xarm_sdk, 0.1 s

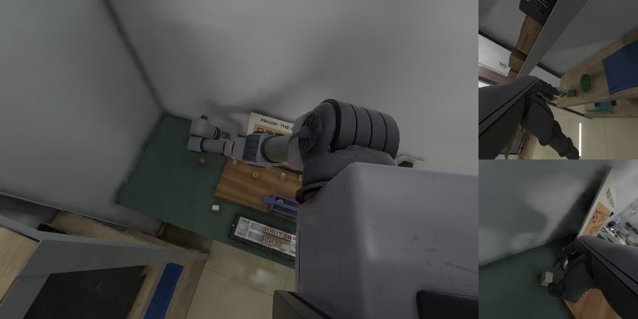R 268 -542 830, -4 -3 -100, -97 -25 5, 16, tips 15 25 124, 22 68 125, 5 43 74, -11 40 66, -27 37 60. L 276 281 933, -1 34 -94, -92 -37 -12, 96, tips 15 12 123, 26 -105 124, 5 -106 125, -16 -106 122, -40 -102 103. Base. Head -83 66. Camera 167 -59 1751, 5 -40 -91, -99 -12 0
right.set_servo_cartesian([268.4, -542.1, 830.4, 177.3, -0.8, -75.6])
right.set_gripper_position(139)
right.move_thumb(14.8, 25.0, 124.0)
right.move_index(22.4, 68.2, 125.3)
right.move_middle(5.0, 43.2, 74.2)
right.move_ring(-11.3, 40.4, 65.8)
right.move_little(-27.0, 37.3, 59.7)
left.set_servo_cartesian([276.4, 280.6, 932.6, -172.5, 18.3, -65.8])
left.set_gripper_position(850)
left.move_thumb(15.1, 12.0, 123.1)
left.move_index(25.9, -105.4, 124.4)
left.move_middle(5.0, -106.2, 125.3)
left.move_ring(-16.1, -106.2, 121.7)
left.move_little(-39.7, -102.0, 103.2)
base.move(0.0, 0.0, 0.0)
head.move(-83.0, 65.9)

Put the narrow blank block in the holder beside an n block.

right.set_servo_cartesian([263.6, -544.7, 813.4, 177.4, -0.8, -75.1])
right.set_gripper_position(105)
right.move_thumb(14.8, 29.0, 123.9)
right.move_index(21.4, 64.2, 125.3)
right.move_middle(5.0, 43.5, 73.9)
right.move_ring(-11.5, 40.3, 65.0)
right.move_little(-27.4, 38.0, 59.0)
left.set_servo_cartesian([276.3, 280.6, 932.6, -172.5, 18.3, -65.8])
left.move_thumb(15.0, 12.0, 123.1)
left.move_ring(-16.1, -106.4, 121.7)
base.move(-0.2, 0.0, 0.0)
